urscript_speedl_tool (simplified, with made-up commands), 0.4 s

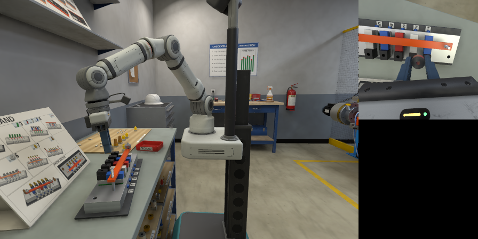R -237 195 592, 12 99 3, 27 0 -96, 27. Base. Camera 347, 0 18 98, 100 2 0

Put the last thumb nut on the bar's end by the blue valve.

speedl(in_tool([0.009, 0.160, 0.024, 0.10, 0.01, -0.70]), a=5)
rq_move(220)
set_base([0.000, 0.000, 0.000])
